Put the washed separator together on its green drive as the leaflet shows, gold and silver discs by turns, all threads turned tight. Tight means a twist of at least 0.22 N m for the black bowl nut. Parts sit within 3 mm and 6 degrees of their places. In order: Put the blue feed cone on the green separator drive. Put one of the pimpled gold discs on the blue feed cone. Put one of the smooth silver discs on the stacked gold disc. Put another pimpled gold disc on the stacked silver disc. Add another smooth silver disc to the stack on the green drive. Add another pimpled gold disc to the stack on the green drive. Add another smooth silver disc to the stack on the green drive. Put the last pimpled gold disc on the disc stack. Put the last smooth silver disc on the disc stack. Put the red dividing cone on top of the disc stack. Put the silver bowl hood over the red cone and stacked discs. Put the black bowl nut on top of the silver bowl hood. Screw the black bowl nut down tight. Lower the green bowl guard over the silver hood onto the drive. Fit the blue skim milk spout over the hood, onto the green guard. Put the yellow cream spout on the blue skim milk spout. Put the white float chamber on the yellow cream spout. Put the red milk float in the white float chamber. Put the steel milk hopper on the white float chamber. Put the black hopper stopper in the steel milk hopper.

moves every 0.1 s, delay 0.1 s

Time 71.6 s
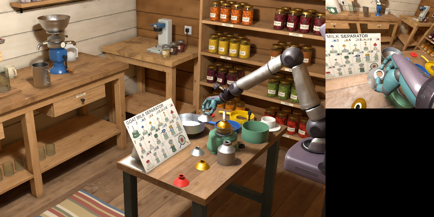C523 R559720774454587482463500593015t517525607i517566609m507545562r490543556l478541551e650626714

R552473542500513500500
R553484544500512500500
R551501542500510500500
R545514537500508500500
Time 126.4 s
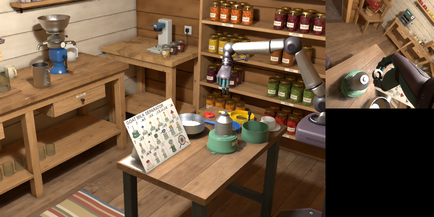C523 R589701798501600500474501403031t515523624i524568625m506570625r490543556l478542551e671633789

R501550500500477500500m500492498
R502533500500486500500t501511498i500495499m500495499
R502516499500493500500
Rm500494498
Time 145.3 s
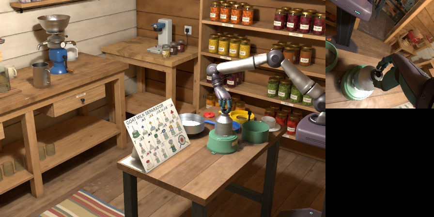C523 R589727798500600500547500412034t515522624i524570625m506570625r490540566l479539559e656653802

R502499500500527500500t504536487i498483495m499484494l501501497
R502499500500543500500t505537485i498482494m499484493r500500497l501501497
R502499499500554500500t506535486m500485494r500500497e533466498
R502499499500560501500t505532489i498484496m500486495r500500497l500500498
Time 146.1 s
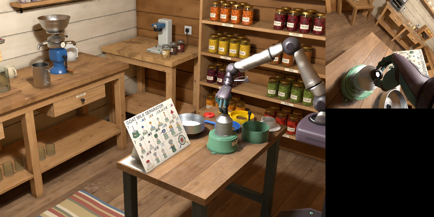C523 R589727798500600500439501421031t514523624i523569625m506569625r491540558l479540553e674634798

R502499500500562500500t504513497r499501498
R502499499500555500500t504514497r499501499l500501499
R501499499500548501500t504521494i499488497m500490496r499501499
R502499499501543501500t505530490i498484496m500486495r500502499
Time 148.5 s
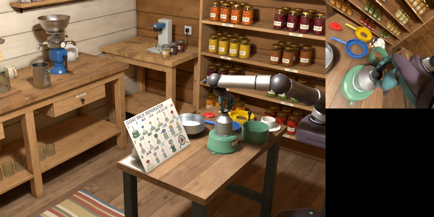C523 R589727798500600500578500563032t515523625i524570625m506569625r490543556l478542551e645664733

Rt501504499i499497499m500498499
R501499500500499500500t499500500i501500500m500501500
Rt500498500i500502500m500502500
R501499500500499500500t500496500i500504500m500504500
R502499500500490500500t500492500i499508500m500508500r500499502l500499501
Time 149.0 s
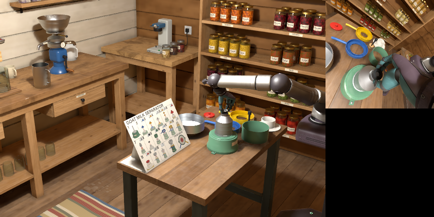C523 R589727798500600500577500564035t515521625i525571626m506571625r490543556l478542551e645664733

R502499501500477500500t500494500i500506500m500506500r500498506l501498505
R502499500500462500500t500497500i500503500r500499505l500499503
R502499500500450501500r500499503l501499505
R502499500500442500500t500501500r500500502l500499504e541463479
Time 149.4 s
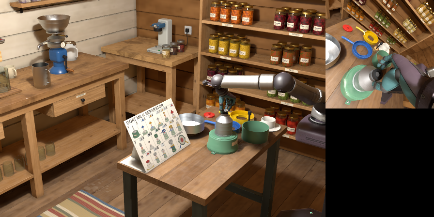C523 R589727798500600500560500580048t515515625i524578626m506578625r490541561l478540555e650660729

R502499500500438500500r500500502
R501499500500438500500r500500502
R501499500500438501500r500500502l501500501
R502500500500441501500r500500502l501500501
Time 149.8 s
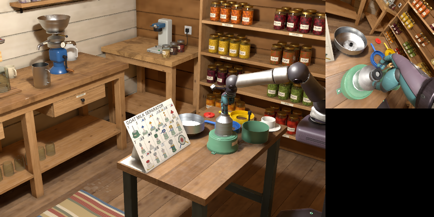C523 R589727798501600499490501599047t515516625i524578626m506578625r490541563l478539558e664645725

R502500500500445501500r500500502
R502499500500450501500
R501497500500455501500r500499501e523472567
R501497500500460502500
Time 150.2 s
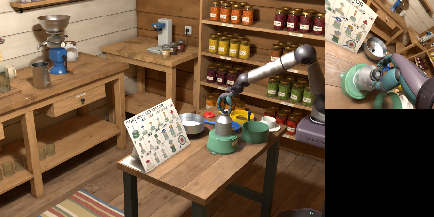C523 R589728798502600499428502569047t515516625i524578626m506578625r490541565l479539559e676628745

R501497500500462502500e516488558
R501497501500463501500
R501497501500463501500e509498552
R501497501499463501500
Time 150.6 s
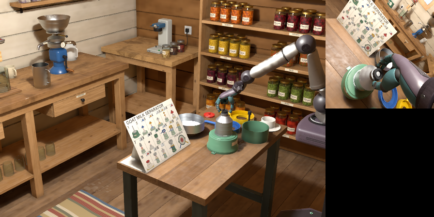C523 R589728797501600500404501526047t515516625i524578626m506578625r490540566l479539559e682623767

R501497500499458501500
R501498500499450501500
R500498500498442501500
R500498501498439500500
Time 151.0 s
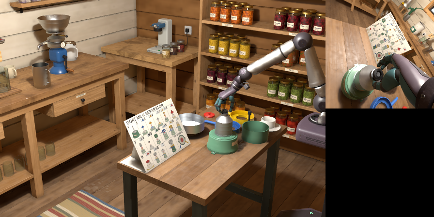C523 R589728797501600501403501475047t515516625i524578626m506578625r490540566l479539559e683625784

R501498501498438500500
R502499501499438500500
R503500502499438500500
R502500502499438500500
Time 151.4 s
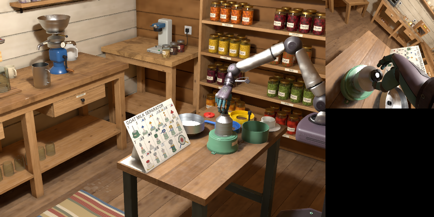C523 R589727797500600501448501414047t515516625i524578626m506578625r490540566l479539559e675635800

R502500501499438499500
R502500500500438499500
R502499500500450499500
R502499501500471499500
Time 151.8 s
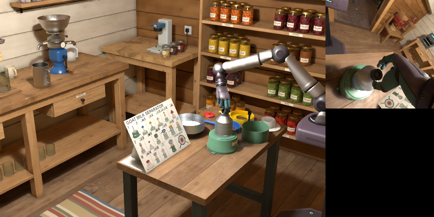C523 R589727797499600500524500403047t515516625i524578626m506578625r490540566l479539559e661649805

hold
R503499501501497499500
hold
hold
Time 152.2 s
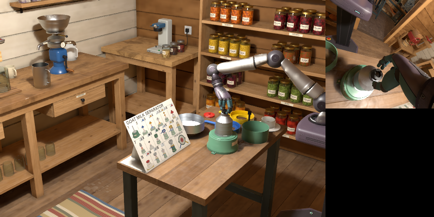C523 R589727798500600500548500412047t515516625i524578626m506578625r490540566l479539559e656654804

R501500500
R501500500500501500500t500505500i500494500m500490500
hold
R502499500500502500500t500505500i500494500m500495500
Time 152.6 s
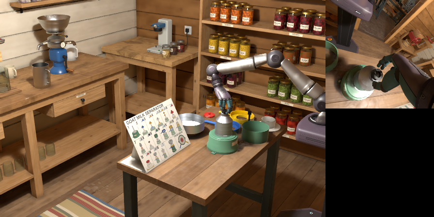C523 R589727798500600500548500412044t515517625i524577626m506575625r490540566l479539559e656654804

Rt500504500i500494500
R502499501500502500500t500506499i499496499m500496499
R501499500500502500500t502523494i498490497m499488496r500501498l500500498
R501499500500509500500t504538486i498483494m499481492r500500497
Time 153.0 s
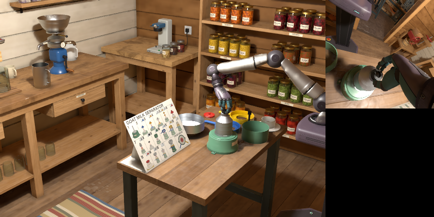C523 R589727798500600500546500411034t515521625i524569625m506570625r490540566l479539559e656654804

R501499500500520500500t504538485i498482494m499481492r500500497l501500497
R502498500500535501500m500480493r500500497e522478503
R502498500500548501500t503534487i498484495m500481493r500500497l501501498
R502499500500557501500t502530490i498486496m499483494r500500497l500500498
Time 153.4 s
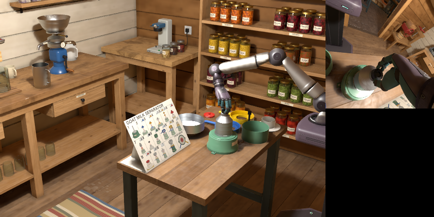C523 R589728798501600501526500403030t515523624i524568625m506569625r490540562l479539556e660650805

R502499500499561501500t502525493i498489498m499486495r500500497l500500498
R502499500499562501500t502519495i498492498m499489496l500500498
R501499500500562500500t501514497i499494499m500491497r500501497l500501498
R501499500500562500500t501510498i500496499m500493498l500501498
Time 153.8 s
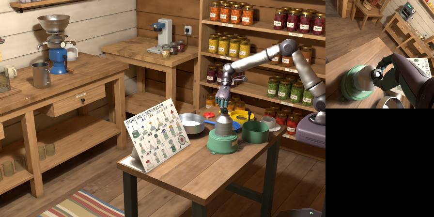C523 R589727798500600500446500416031t515523624i524568625m506569625r491540559l479540553e677633799

R502499500500562500500t501509498i500497499e523471456
R502499500501557501500t501511498i499496499r499501499l500501499
R502499500501549501500t502515497i499494499m500491497
R502500500501543500500t503520495i499491498m499488496r499501499
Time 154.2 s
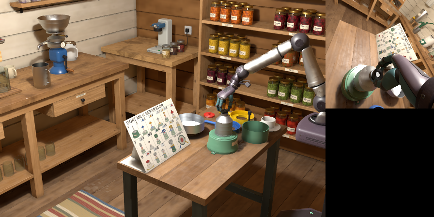C523 R589728798501600500405500468032t514522624i524569625m506569626r490541557l479541552e683626788

R502500500500539500500t503521494i499490497m499487495r500502499
R502500500501537500500t502520495i498490498e493497449
R502500499501536500500t502519495i498491498
R502500499501536500500m500487496e487505442
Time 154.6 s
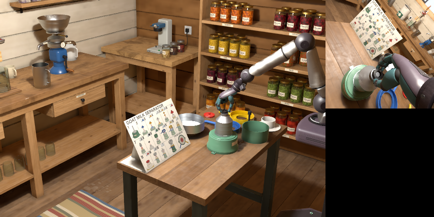C523 R589728798500600499402500519031t515523624i524568625m506569625r490543556l478541551e683623772

R502500499501538499500e485511439
R502500500501540499500
R502500500501543499500
R502499500501549499500t501518496m499488496
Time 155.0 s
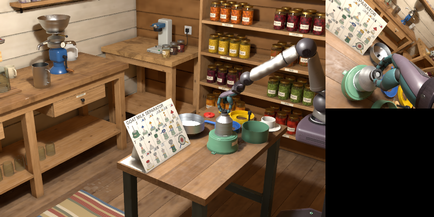C523 R589728798500600499421500562031t515523624i524569625m506569625r490543556l478541551e678626751

R502499500501556499500
R502499499501560499500
R502499499501562499500
R502499499501562499500t500517496i499493498m500490496
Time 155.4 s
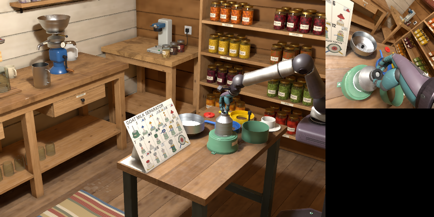C523 R589728798499600499476501597031t516523624i524568625m506569625r490543556l478541551e667641728

R502499499501562499500t500516496
R502499499500561499500t500515496
R502499499500558500500
R502499499499540500500t501517496i499492498m500489496
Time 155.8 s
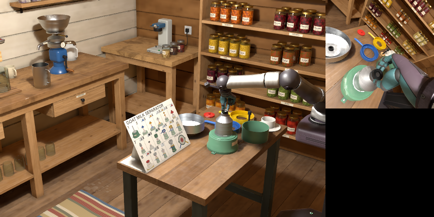C523 R589728798500600501552500586031t515523624i524569625m506569625r490543556l478541551e652658727

Rt501520495i499491498m500487496
Rt502521494i499490497m500486495
hold
hold
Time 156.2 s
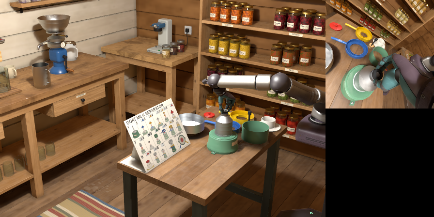C523 R589728798500600500578500563031t515523624i524568625m506569625r490543556l478541551e645664734

R502499499500499500500t500511498i499495499m500493498
Rt499500500i499500500m500499500
Rt500498500i500502500m500502500
R501499500499497500500t500496500i500504500m500504500
R501499500499486500500t500493500i500508500m500508500r500499502l500499502
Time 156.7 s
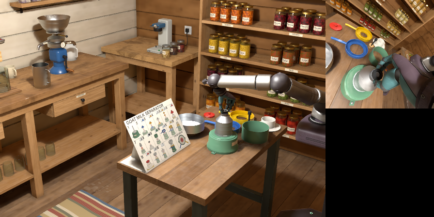C523 R589728798500600501578500563034t515521624i524570625m506571626r490543556l478541551e645664734

R501499500500472500500t500494500i500508500m500507499r500500504l500499504
R502499500500457500500t500497500i500504500r500499504l500499503
R503499500500447500500m500501500r500497504l501498503
R502499501500441500500r500497504l501498503
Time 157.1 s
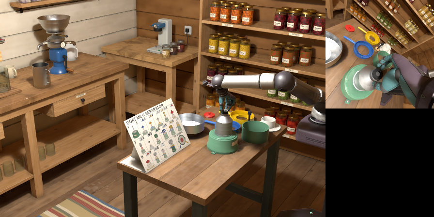C523 R589728797500600500556500583048t515515624i524578625m506578625r490543560l478540555e651659729

R502499501501438501500t500501500r500499505
R502499500501437501500l500500502
R502499500501438501500r500500502
R502499500500442500500r500500501l500500501
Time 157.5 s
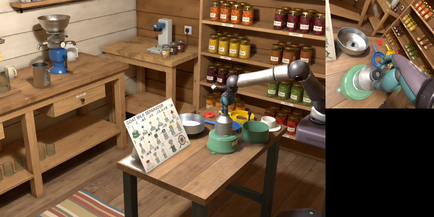C523 R589728798500600499484501599047t515516624i524578625m506578626r490540565l479538558e666643727

R502500500500446501500l500500501
R502499500500451501500e525467565
R501498500500457502500
R501497501500461501500e517484560
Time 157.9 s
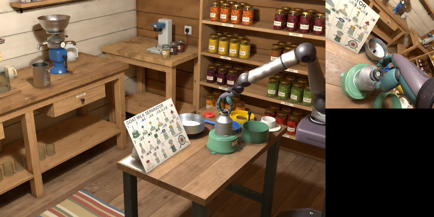C523 R589728797501600499425502566047t515516624i524578625m506578626r490540566l478539559e677627748

R501497501500463501500
R502497501500463501500e512495554
R502497501500463501500
R501497500500462501500
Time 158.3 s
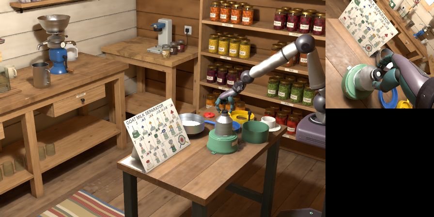C523 R589728798501600500403501524047t515516624i524578625m506578626r490540566l478539559e682623769

R500498500499455501500e501509551
R501498501499447501500
R501498501498441501500
R501498501498439501500
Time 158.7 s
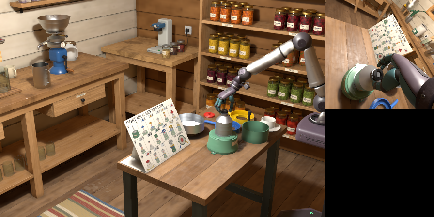C523 R589728797501600501405501470047t515516624i524578625m506578626r490540566l478539559e683625786

R502499501499438500500
R502500501499438500500
R502500501499438500500e461540524
R502500502499438499500
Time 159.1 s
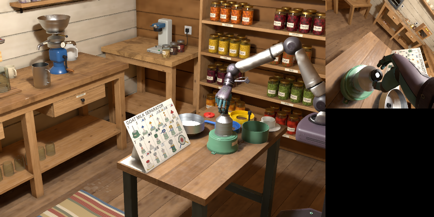C523 R589727797500600501453501412047t515516624i524578625m506578626r490540566l478539559e674636801

R502500501500438499500
R502500501500439499500
R502500501500456499500
R502500500500477499500
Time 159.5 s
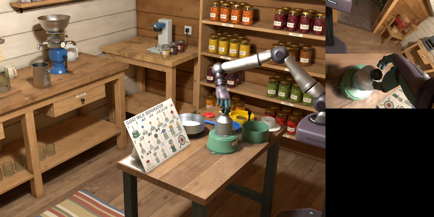C523 R589727798499600500528500404047t515516624i524578625m506578626r490540566l478539559e660650805

hold
hold
hold
Rt500503500i499497500m500496500
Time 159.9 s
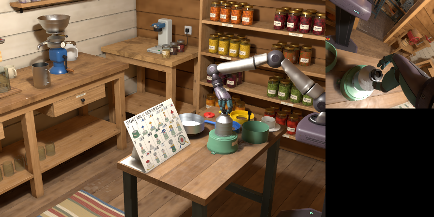C523 R589728798500600499546500411047t515516624i524578625m506578626r490540566l478539559e656654804

R502499500500501500500t500505500i499490500m500495500
Ri500495500m500495500
R502499501500502500500t500504500i500495500m500495500
R501500501500502500500t500504500i500497500m500495500
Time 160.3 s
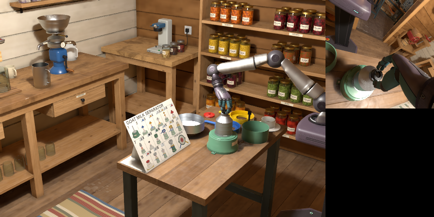C523 R589728797500600500546500411037t515520624i524571625m506573626r490540566l478539559e656653804

R501500500500504500500t501506499m500497499
R502499500500514500500t502523494i499489497m499490496r500500498l501501498
R502499500500527500500t504537486i498481494m499484493r500500497
R502499500500543500500t504538485i497481494m499484493r500500497l501501497
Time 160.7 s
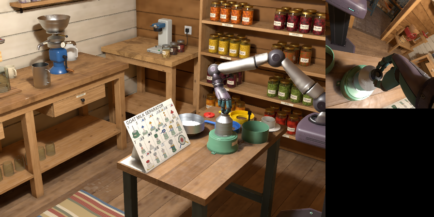C523 R589728798500600500535500407031t514523624i524569625m506569625r490540565l479539558e657653804

R502499500500553500500i497480493m500483493r500500497e534465497
R502499499500559500500t505534487i497481494m500484494r500500497l500500498
R501499499500561500500t505531489i498483495m500486495r500500497l500500498
R502499500500562500500t505526492i498486497m500489497r500500497l500500498
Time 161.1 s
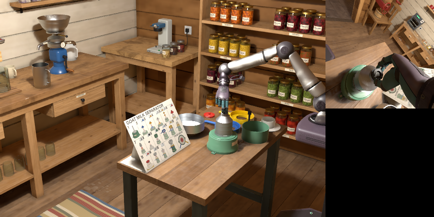C523 R589728798501600500471500404030t514524624i524568625m506568624r490540561l479540555e668641804

R502499500500562501500t504522494i498488497m500491497l500501498
R502499500500562501500t503517496i498490498m500493498r500501497l500501498
R502499499501561500500t503513497i498492498m500495499l500501498
R502499500501554500500t503511498i499493498m500496499
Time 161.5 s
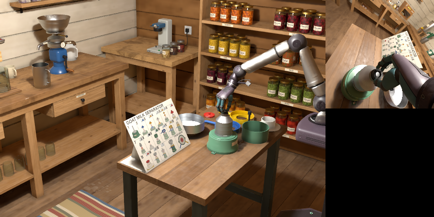C523 R589728798500600499412500452031t514523624i524569626m506569625r490541558l478541552e681629794

R502500500501547500500t503510498r499501499l500501499
R502500500500541500500t504515497i499490498m500493498
R502500499500539500500t504520495i498487497m500490497r500502499
R502500499501538500500t504523493i498486496m500489496e491500443
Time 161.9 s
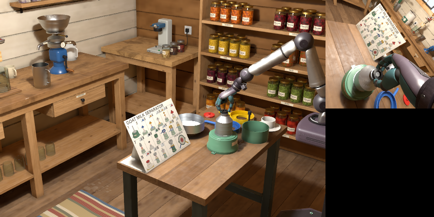C523 R589728798501600499400501509031t515523624i524570625m506569625r490542556l478542551e683623778

R502500499501537500500t503522494
R502500499501538500500t503521494m500490497e485510438
R502500499501540499500
R502500499501542499500
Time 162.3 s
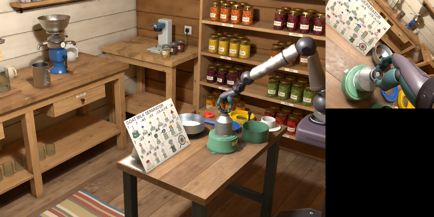C523 R589728798500600498416501554030t515524624i525569625m506569625r490543556l478542551e680624758

R501499499501547499500e475535429
R501499499501554499500
R501499499502559499500
R501499499502561499500
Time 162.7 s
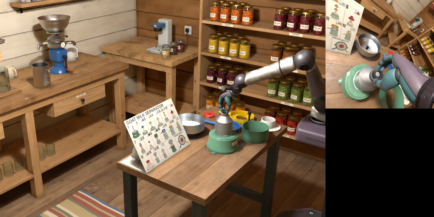C523 R589728798500600498462501592030t516523624i525569625m506568625r490543556l478542551e671635734

R501499499501561499500t502520495i497487497m500492498r499500500
R501499500500561500500
R501499500500562499500
R501499499500561499500t502519495i498488497m501493497
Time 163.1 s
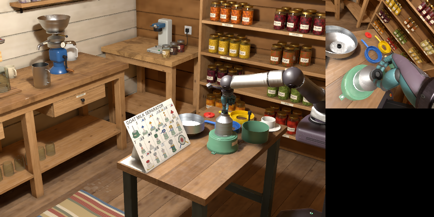C523 R589728798499600500537501593031t515523624i524569625m506568625r490543556l478542551e657653724

R502499499500546499500t502518496i499489497m501493498
R502499499500525499500t503516496m501494498
hold
Rt503513497i498491498m500495499
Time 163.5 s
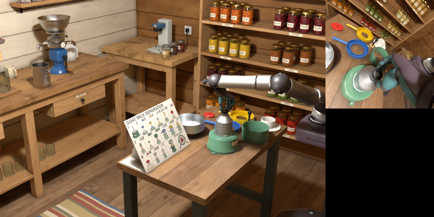C523 R589728798500600501577500563031t514523624i524569625m507569625r490543556l478542551e646664733

R501499500499500500500t502511498i498492498m500496499
Rt502512498
Rt502511498
Rt501505499i499496499m500498499
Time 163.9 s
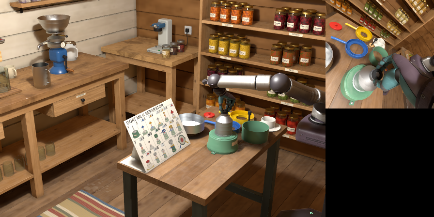C523 R589728798500600500578500563032t515522624i524569625m507569625r490543556l478542551e645664733

R501499500500499500500t500499500i500501500m500501500
Rt500497500i500502500m500503500
R501499500500499500500t500496500i500504500m500504500
R502499500500490500500t500493500i500508500m500508500r500498502l500499501
R502499500500478500500t500496500r501497504l500500503
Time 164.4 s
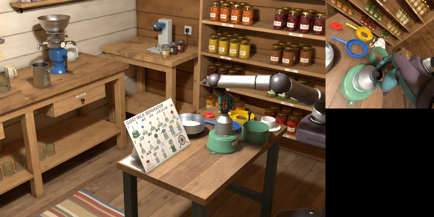C523 R589728798500600500577500564039t515519624i524573626m507573625r490543556l478542551e645664733

R502499499500462501500i500503500m500504500r500499506l500499504
R502499500500450501500r500500504l501498506
R502499500500442500500r500500502
R502499501501439500500r500500502
